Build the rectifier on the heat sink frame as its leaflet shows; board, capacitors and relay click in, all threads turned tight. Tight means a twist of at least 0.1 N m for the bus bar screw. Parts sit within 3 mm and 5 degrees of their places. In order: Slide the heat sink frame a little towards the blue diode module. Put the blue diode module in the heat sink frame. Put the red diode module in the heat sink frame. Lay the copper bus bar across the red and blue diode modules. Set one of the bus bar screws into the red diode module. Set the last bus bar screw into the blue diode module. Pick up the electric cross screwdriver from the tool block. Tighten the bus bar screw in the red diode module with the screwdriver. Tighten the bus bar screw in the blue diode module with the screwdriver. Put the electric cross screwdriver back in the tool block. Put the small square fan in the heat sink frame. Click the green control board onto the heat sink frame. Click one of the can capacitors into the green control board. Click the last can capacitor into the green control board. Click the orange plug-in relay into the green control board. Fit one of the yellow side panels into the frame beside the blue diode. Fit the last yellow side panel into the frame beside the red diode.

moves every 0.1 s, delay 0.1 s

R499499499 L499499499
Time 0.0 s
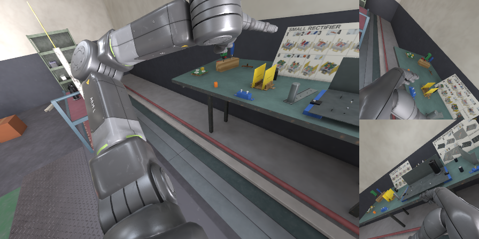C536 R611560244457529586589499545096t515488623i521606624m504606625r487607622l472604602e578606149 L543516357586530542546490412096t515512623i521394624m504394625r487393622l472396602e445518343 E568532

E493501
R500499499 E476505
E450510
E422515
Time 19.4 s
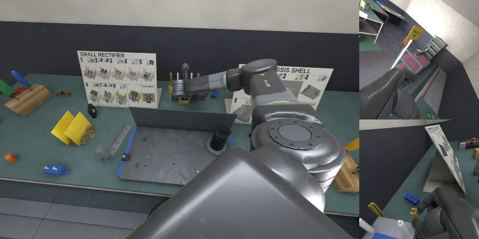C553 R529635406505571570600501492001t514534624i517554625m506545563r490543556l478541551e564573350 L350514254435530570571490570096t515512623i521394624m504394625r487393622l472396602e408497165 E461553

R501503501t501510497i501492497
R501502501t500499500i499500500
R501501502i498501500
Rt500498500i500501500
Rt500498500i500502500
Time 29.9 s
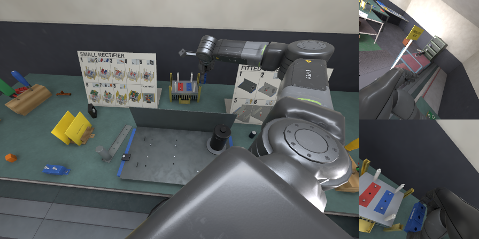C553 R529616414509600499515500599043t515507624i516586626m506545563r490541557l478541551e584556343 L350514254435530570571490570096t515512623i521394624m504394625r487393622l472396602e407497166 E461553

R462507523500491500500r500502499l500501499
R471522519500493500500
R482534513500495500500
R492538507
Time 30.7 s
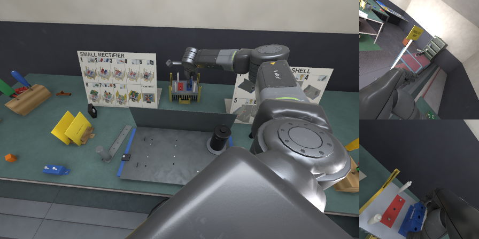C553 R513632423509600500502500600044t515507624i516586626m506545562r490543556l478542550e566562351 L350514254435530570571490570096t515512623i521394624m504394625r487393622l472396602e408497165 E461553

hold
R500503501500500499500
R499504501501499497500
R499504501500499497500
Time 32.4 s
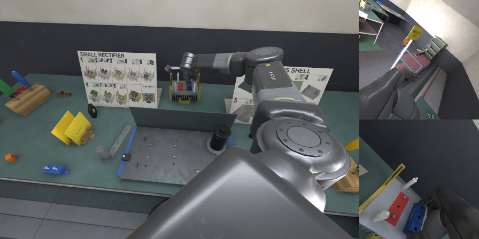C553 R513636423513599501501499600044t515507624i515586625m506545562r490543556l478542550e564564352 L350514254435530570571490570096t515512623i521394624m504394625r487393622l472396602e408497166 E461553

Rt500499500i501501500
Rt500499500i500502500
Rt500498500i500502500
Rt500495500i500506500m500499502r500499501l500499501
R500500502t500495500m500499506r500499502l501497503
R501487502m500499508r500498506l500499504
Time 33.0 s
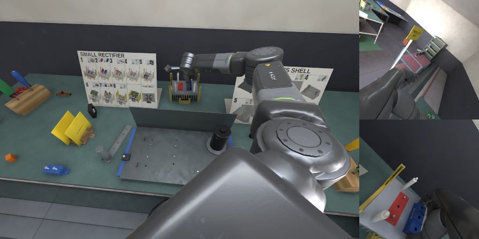C553 R513636423514599501501499600052t515502624i515592626m506544564r490542556l478541551e564564352 L350514254435530570571490570096t515512623i521394624m504394625r487393622l472396602e408497166 E461553

R500473502500500501500m500499507r500499504l501498504
R496464499500500502500m500500506r500497504l501499505
R492461495500500504500r500498503
R485463487500500510500r500499503l500501503
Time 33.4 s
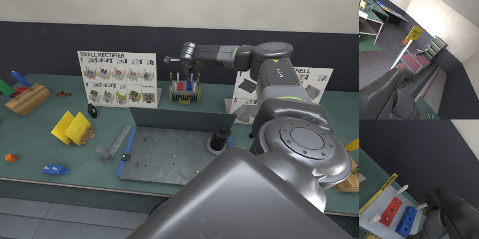C553 R512623422511599501501499600054t515500624i516594625m506543573r490540562l479539557e567560351 L350514254435530570571490570096t515512623i521394624m504394625r487393622l472396602e408497166 E461553

R477467480500501515500l500500502e520486493
R473469477501502517500r500500502
R473470477500501517500r500500502
R473469477500501517500r500501501
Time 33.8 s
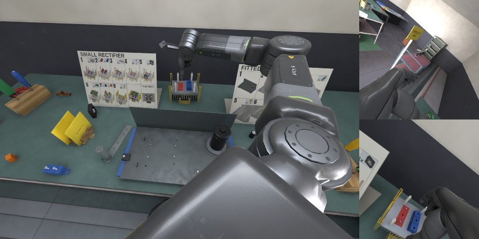C553 R501607412489599503503497600054t515500624i516594625m506544574r490539565l478539559e573556349 L350514254435530570571490570096t515512623i521394624m504394625r487393622l472396602e408497166 E461553

R473469477500501517500r500501501
R473469477500501517500
R473470477500501517500
R473470477500502517500
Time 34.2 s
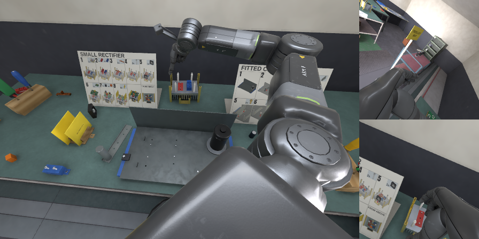C553 R488593402465594504505498600054t515500624i516594625m506544574r490540566l479539559e577554347 L350514254435530570571490570096t515512623i521394624m504394625r487393622l472396602e408497166 E461553

R472470477500501517500i499500500
R472470477501501517500
R473471477501501517500
R473470477500501517500e497493501
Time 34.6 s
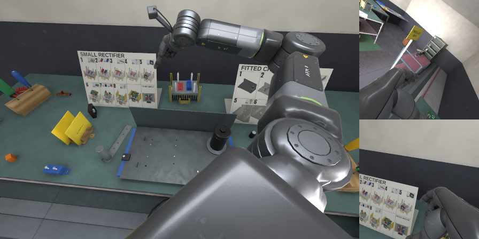C553 R475578390442581506508498600054t515500624i515594625m506544574r490540566l479539559e578553347 L350514254435530570571490570096t515512623i521394624m504394625r487393622l472396602e408497166 E461553

R473472478500501516500
R477477482500501514500
R483483486500501511500
R492491494500500506500
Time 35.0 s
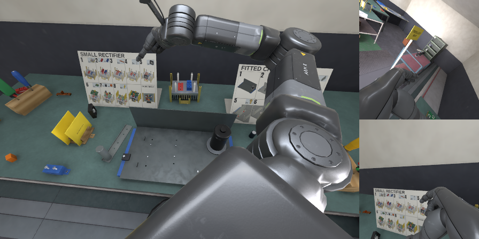C553 R464566381426567508510500599054t515500624i515594625m506544574r490540566l479539559e575551348 L350514255435530570571490570096t515512623i521394624m504394625r487393622l472396602e408497166 E461553

hold
hold
R500503502
hold
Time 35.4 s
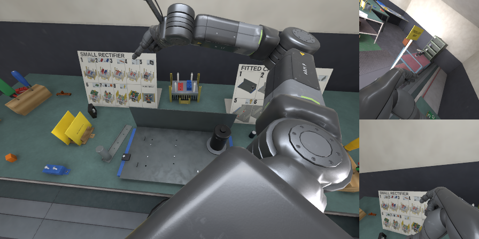C553 R463564379424564508510500599054t515500624i515594625m506544574r490540566l479539559e574551348 L350514255435530570571490570096t515512623i521394624m504394625r487393622l472396602e408497166 E461553

L498501500
L494502494500499499500
L487504487
L481507481499499498500
L477512476499499497500
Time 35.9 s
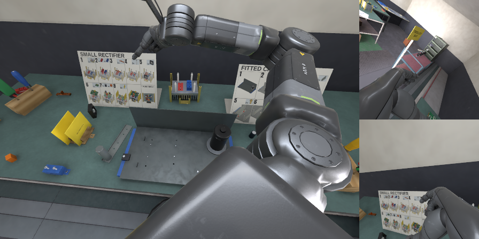C553 R463564379424564508510500600054t515500624i515594625m506544574r490540566l479539559e574551348 L347515251435531569570489571096t515512623i521394624m504394625r487393622l472396602e407500163 E461553

L474518474498499496500e489543469
L472526476497500495500e486550472
L471534481496502494500e485554476
L474539491496505493500e483557482
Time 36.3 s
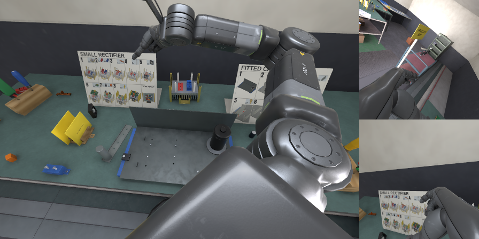C553 R463564379424564508510500600054t515500624i515594625m506544574r490540566l479539559e574551349 L336522239437537568569487571096t515512623i521394624m504394625r487393622l472396602e402514154 E461553

L478543504495508494500e481558491
R500502503 L482546517494511495500e477565502
L488545530493513496500e478558510
L494542542492516497500e483539516
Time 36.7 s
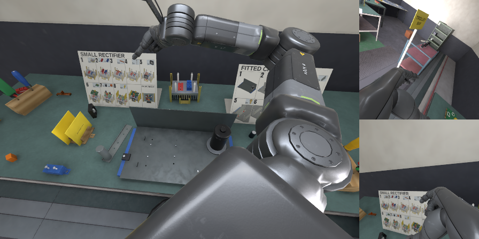C553 R463564380424564508510500600054t515500624i515594625m506544574r490540566l479539559e574551349 L327541237449547572576486564096t515512623i521394624m504394625r487393622l472396602e392541152 E461553

L501536549491517499500e487524517
L506528551492517501500e488516518
L509522552492516502500e489508520
L511517546493515503500e492507516
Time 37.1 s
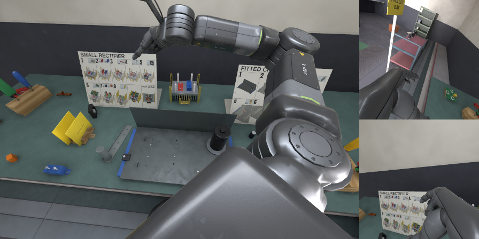C553 R463564380424564508510500599054t515500624i515594625m506544574r490540566l479539559e574551349 L328558256469557576589491544096t515512623i521394624m504394625r487393622l472396602e382561164 E461553

L512512539494513504500e494503514
L511509530495509503500
L507504520497506502500
L504502511
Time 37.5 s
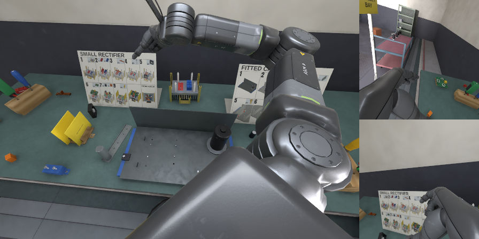C553 R463563379424564508510500600054t515500624i515594625m506544574r490540566l479539559e574551348 L333563272480564574596499527096t515512623i521394624m504394625r487393622l472396602e378564174 E461553

hold
R500502502
L500501502
hold
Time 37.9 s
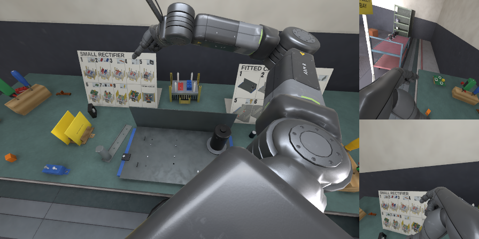C553 R463563379424564508510500600054t515500624i515594625m506544574r490540566l479539559e574551348 L334563275481564574597500525096t515512623i521394624m504394625r487393622l472396602e377565176 E461553

hold
hold
L500502504
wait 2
L500501503
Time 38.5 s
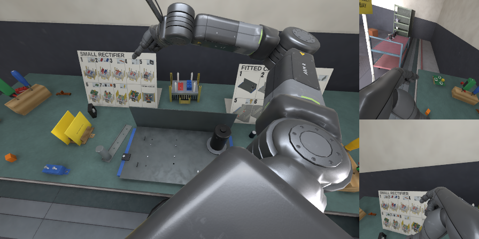C553 R463563379424564508510500600054t515500624i515594625m506544574r490540566l479539559e574551348 L334563275481564574597500525096t515512623i521394624m504394625r487393622l472396602e377565177 E461553

Lm500503500
Li498500500m500520498r500513502l500503502
Li496500500m500547483r500540494l502524507
Li495500500m502555459r502561468l506556494
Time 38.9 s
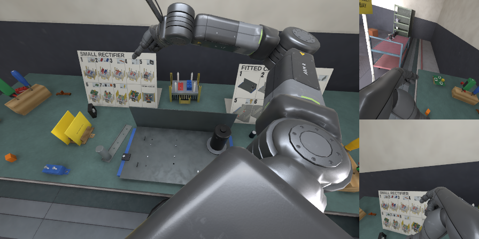C553 R463563379424564508510500600054t515500624i515594625m506544574r490540566l479539559e574551348 L334563275481564574597500525096t515512623i520394624m504407624r487401623l472398604e377565177 E461553

Lm503539454r503551450l507561465
Li498500500m502515468r502524457l504537454
Lr501505478l501509465
Lm500500496l500500488
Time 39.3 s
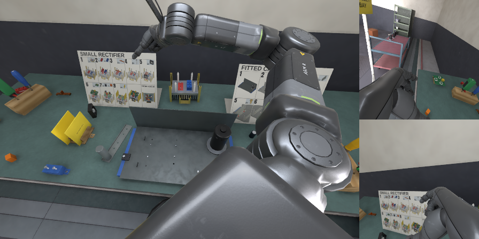C553 R463563379424564508510500600054t515500624i515594625m506544574r490540566l479539559e574551348 L334563275481564574597500525071t515512623i516395624m506456577r490460573l478462568e377565177 E461553

Lr500500495l501499495
Lr500499496 E510497
Lr500500498 E533489
Lr500500499 E566477
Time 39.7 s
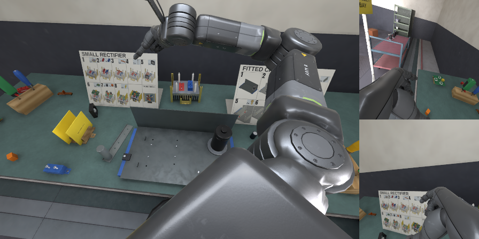C552 R466564380424564509512500599054t515500624i515594625m506544574r490540566l479539559e577551347 L335563279483564575597500523072t515512623i515394624m506456574r490460567l479461560e376565180 E462552

Lr500500499 E598466
L500501502 E623457
E638452
E642451
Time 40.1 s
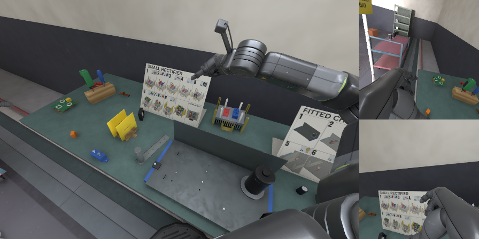C544 R530566379434564540552500585054t515500624i515594625m506544574r490540566l479539559e617554303 L369566341515564575598500480072t515512623i515394624m506456574r490460566l479461560e365568234 E487544

E632454
E610462
E578473
hold
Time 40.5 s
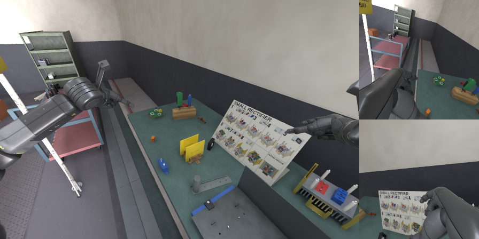C533 R605570339465564569589500545054t515500624i515594625m506544574r490540566l479539559e638558229 L448570392553564556573500432072t515512623i515394624m506456574r490460566l479461560e388572303 E518533

hold
hold
hold
hold
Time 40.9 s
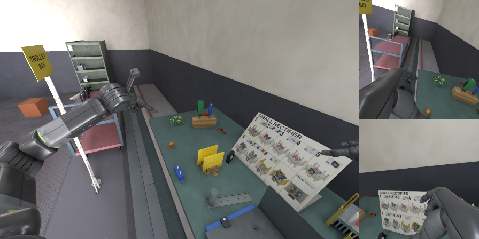C531 R616571328473564572593500536054t515500624i515594625m506544574r490540566l479539559e638559215 L465571397558564550566500424072t515512623i515394624m506456574r490460566l479461560e396573314 E524531

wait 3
B500503497
B501508492
B502514487
B502519482
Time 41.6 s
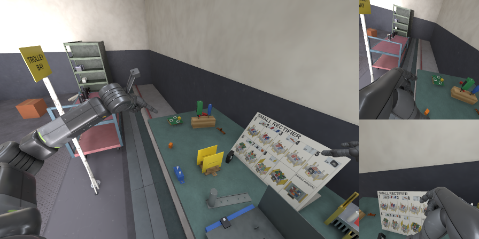C531 R615571328473564572593500536054t515500624i515594625m506544574r490540566l479539559e637559215 L465571397558564550565500424072t515512623i515394624m506456574r490460566l479461560e395573314 E524531

B503524478
B504529474
B504532470
B504535466
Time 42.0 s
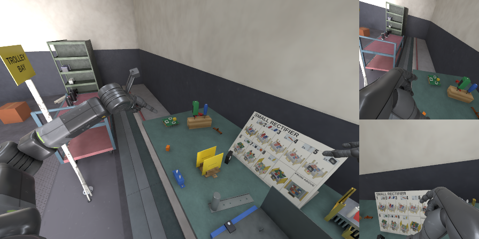C531 R615571327473564572593500536054t515500624i515594625m506544574r490540566l479539559e640559213 L465571395558564550566500424072t515512623i515394624m506456574r490460566l479461560e396572310 E524531

B505539463
B506543460
B506547455
B507550452
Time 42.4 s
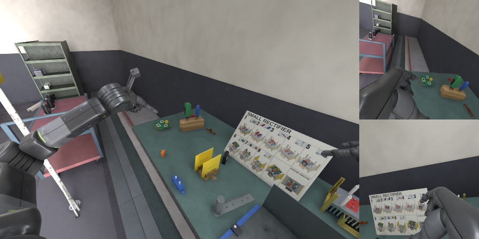C531 R616571328473564572593500536054t515500624i515594625m506544574r490540566l479539559e641559215 L465571396558564550566500425072t515512623i515394624m506456574r490460566l479461560e398573311 E524531

B508553449
B509554447
B509557445
B510560443
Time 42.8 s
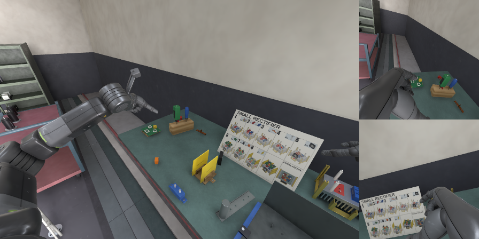C531 R615571329473563572593500536054t515500624i515594625m506544574r490540566l479539559e639559219 L464570398558564550565500424072t515512623i515394624m506456574r490460566l479461560e395573314 E524531

B510561441
B511563439
B511565437
B511565438
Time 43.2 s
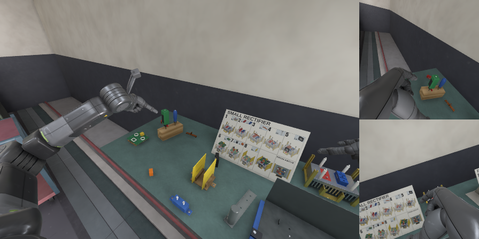C531 R615571330473564572593500536054t515500624i515594625m506544574r490540566l479539559e640558221 L464571399558564550566500424072t515512623i515394624m506456574r490460566l479461560e397573312 E524531

B511564438
B511564438
B510563438
B510563439
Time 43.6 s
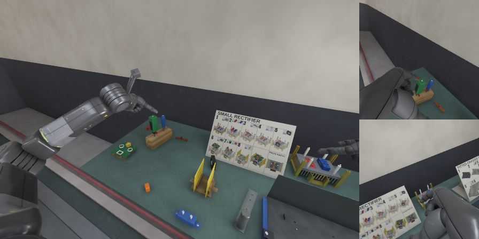C530 R615570331473564572593500536054t515500624i515594625m506544574r490540566l479539559e641559222 L465570399558564550566500424072t515512623i515394624m506456574r490460566l479461560e398573314 E524531

B510562439
B510560442
B511560443
B510557447
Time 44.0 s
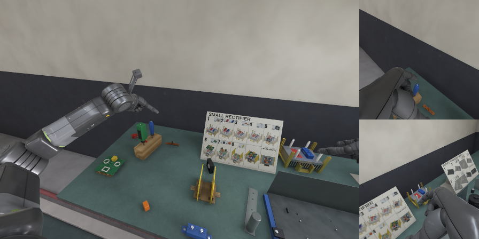C531 R616571331473564572593500536054t515500624i515594625m506544574r490540566l479539559e641559221 L465572400558564550565499424072t515512623i515394624m506456574r490460566l479461560e399574314 E524531

B509555448
B508551451
B507548453
B507545456
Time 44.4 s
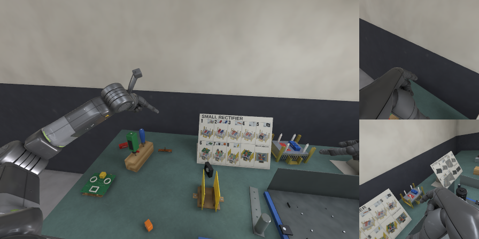C531 R616571330473564572593500536054t515500624i515594625m506544574r490540566l479539559e641559220 L466571399558564550565500424072t515512623i515394624m506456574r490460566l479461560e399574315 E524531

B506542459
B507538461
B506534466
B504530472
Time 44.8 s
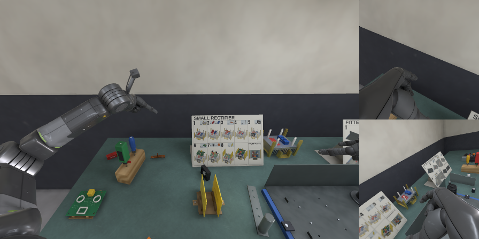C531 R614572329472564572594500535054t515500624i515594625m506544574r490540566l479539559e635559219 L463571398558564550565500424072t515512623i515394624m506456574r490460566l479461560e392573314 E524531

B502526476
B501520481
B501516485
B501511490
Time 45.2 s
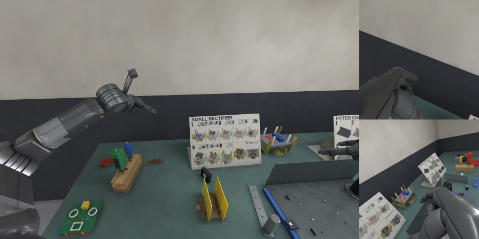C531 R613571328473564572593500536054t515500624i515594625m506544574r490540566l479539559e635558217 L462571397558564550566500424072t515512623i515394624m506456574r490460566l479461560e392572312 E524531

B501506494
hold
hold
hold
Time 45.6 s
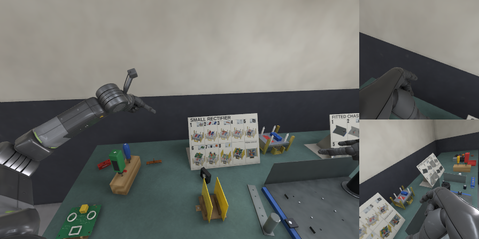C531 R612571329473564572593500536054t515500624i515594625m506544574r490540566l479539559e634558217 L462571397558564550566500424072t515512623i515394624m506456574r490460566l479461560e391572314 E524531

hold
hold
hold
hold
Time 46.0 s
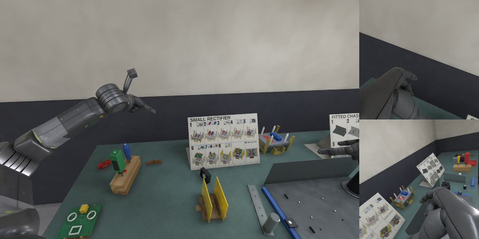C531 R612571329473564572593500536054t515500624i515594625m506544574r490540566l479539559e634558218 L462571397558564550566500424072t515512623i515394624m506456574r490460566l479461560e390572314 E524531

hold
hold
L488511502497500503500t500496501i500503501
L475522503495500506500t500491502i500509502
L466529503493500508500t500489501i500511501
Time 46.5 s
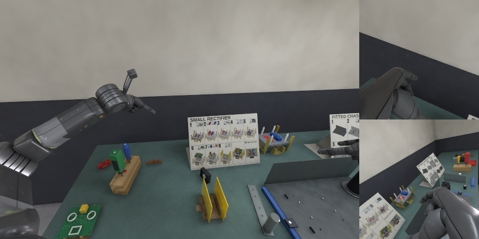C531 R612571329473564572593500536054t515500624i515594625m506544574r490540566l479539559e634558218 L460572397557566549566500424071t515511623i515395624m506456574r490460566l479461560e389572313 E524531

L462532503492500509500t500487500i500512500
L462533504491500509500t500490500i500511500
L462533504491500509500t500489500i500512500
L461534504492500510500t500487500i500512500
